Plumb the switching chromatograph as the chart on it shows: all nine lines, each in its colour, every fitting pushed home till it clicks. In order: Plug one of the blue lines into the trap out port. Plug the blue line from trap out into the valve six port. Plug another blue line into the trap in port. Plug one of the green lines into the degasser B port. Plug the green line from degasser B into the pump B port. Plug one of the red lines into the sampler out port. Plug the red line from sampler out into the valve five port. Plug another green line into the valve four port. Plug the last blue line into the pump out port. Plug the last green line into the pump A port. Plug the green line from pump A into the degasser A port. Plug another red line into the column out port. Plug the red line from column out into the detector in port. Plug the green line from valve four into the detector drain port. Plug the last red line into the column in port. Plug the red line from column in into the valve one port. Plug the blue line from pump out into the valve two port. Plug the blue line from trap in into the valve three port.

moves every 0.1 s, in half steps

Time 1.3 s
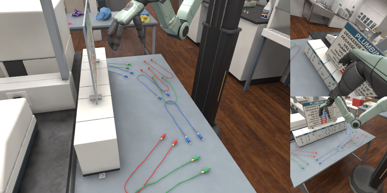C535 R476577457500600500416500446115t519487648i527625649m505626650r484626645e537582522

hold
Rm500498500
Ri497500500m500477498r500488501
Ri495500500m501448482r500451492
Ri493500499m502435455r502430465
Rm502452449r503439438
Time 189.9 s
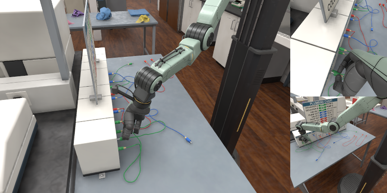C535 R473643380475577441490559580000t522542629i524567631m508554576r487552568e549569454

Rt501508496i502491495
Rt502509496
Rt502510495i502490494
Rt502515492i502485491m500499501r500499500
R496498499500496500500t503522487i504479485
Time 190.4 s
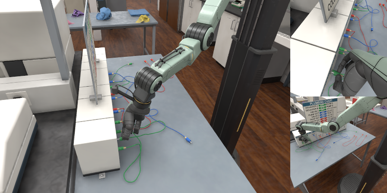C535 R473643380475577441490558581000t523543629i527567632m508554576r487552568e549569454

R494496497500494502500t503523487i502478485
R491494494i500477484m500500499
R489498496500498500500t506523487
R482498497
R476498496
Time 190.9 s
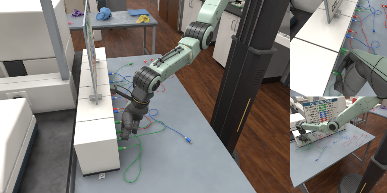C535 R472643379476577440487558580000t520544628i524567632m508554576r487551568e547568453

R476500496
R476498496
R478496496
R484498497
hold
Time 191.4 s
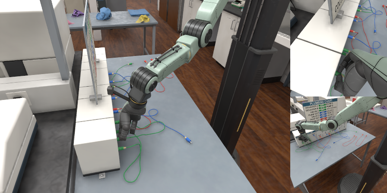C535 R470643379477577441487558580000t520544628i524567632m508554576r487551568e545565452

hold
Rt503513493i503486492
R486498498t500501499i500498499
Rt500499500i499500500
Ri499501500
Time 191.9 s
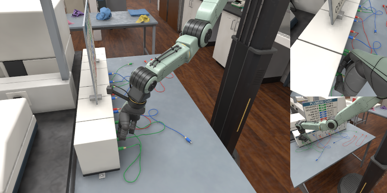C535 R468642379476577440487558580000t519543628i524568632m508554576r487551568e545565452

Rt501499500
Rt501499500i500502500
Rt500495500i499505500
Rt502493500i499508499m500499506r500498505
Rt502496500i499508499m500498509r500497508
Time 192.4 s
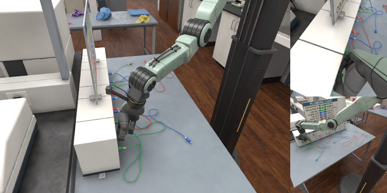C535 R468642378476577440487559580005t520538628i524572631m508553577r487551569e545565452

Rt502499500i499507499m500499510r500497508
R500500502t502500500i500502499m500500509r500499508
R504500503t502503499i501494499m500501504r500500503
R506500503t502508497i502488497m500501498r500501499
R508498503t502514494i503484494m500500496r500500496
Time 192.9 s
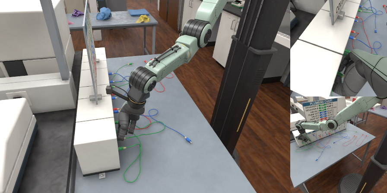C535 R469642379476577440487558580003t523540627i524572629m508553588r487548578e545566452

R513492508t501511495i502489495m500500496
R520480516t499496502i499506502m500500503r500500503
R528468523t499492503i498511504m500500505
R533460532500502502500t499489504i498512504m500499504r500500504
R533464544499504504500t500495501i499504501m500500502
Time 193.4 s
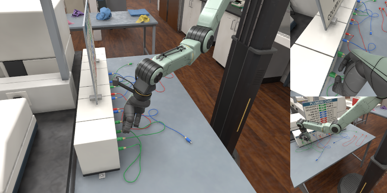C535 R474637383476577440487558580006t522539628i524575630m508552589r487548579e552575459

R522478569499506506500t500499500
R514494594501510508500
R511504612502512511500
R512510618502512511500
R513512620505514509500
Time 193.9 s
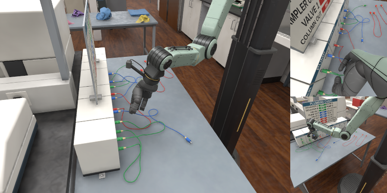C535 R479634409465574443490557582009t522536629i523577631m508552590r487548580e564590478

R516510619507516507500
R516510619507518505500
R516512619509518504500
R516512619510518502500
R517512619510520502500
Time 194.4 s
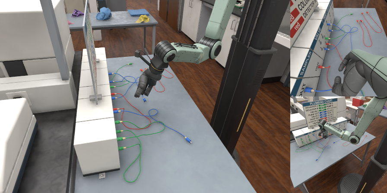C535 R483637442454576455500551586009t522536629i523577631m508552590r487548580e577597495

R516514619512520500500
R514514616514522499500
R514514616514524499500
R512516616515526497500
R510516617513526494500
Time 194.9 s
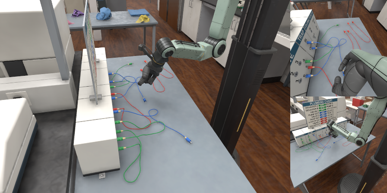C535 R487640474448581474519541589009t522536629i523577631m508552590r487548580e586600505

R508514617515528495500
R508516615515530495500
R506518615516530493500
R506518617516532491500
R504518616514534488500
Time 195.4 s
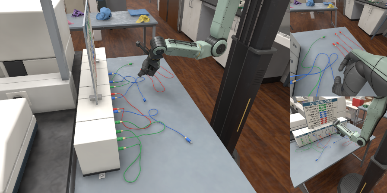C535 R488645504449586495541530586009t522536629i523577631m508552590r487548580e587600508

R504518616515534486500
R506518617515534486500
R508518615515534484500
R510518614513534482500
R515520610511534482500
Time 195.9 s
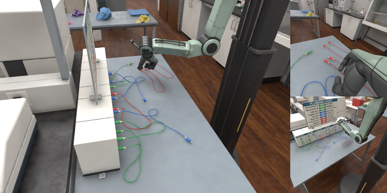C535 R491650539465591521571511569009t522536629i523577631m508552590r487548580e578599510

R519524599511530482500
R516534572508520487500
R511540543505512493500
R505532519505506497500
R501520504502502498500
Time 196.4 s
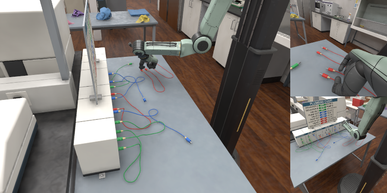C535 R495659556479593531582500557009t522536629i523577631m508552590r487548580e569597513

R502510500
hold
R500500500
hold
R500500502t500499500i500501500
R502502511500498500500
